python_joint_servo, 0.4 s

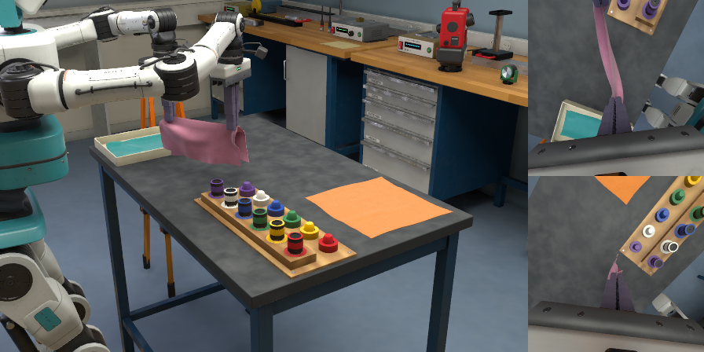R joints 93 25 -79 73 -91 103 -77, 549 -153 138, -1 0 -100, -82 -57 1, 3. L joints 97 14 -84 91 -83 97 23, 435 12 136, 0 0 -100, -82 -57 0, 3. Torso joints 356. Base. Camera -68 -1546 628, 42 82 -39, 89 -46 -2
right.servo_j([1.624, 0.440, -1.380, 1.266, -1.583, 1.795, -1.347])
right.gripper.move(0.003)
left.servo_j([1.695, 0.252, -1.465, 1.594, -1.446, 1.700, 0.398])
left.gripper.move(0.003)
torso.move(0.356)
base.move(0.000, 0.000, 0.000)

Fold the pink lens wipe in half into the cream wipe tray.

right.servo_j([1.635, 0.465, -1.379, 1.273, -1.580, 1.805, -1.603])
right.gripper.move(0.005)
left.servo_j([1.718, 0.136, -1.462, 1.602, -1.410, 1.690, 0.765])
left.gripper.move(0.005)
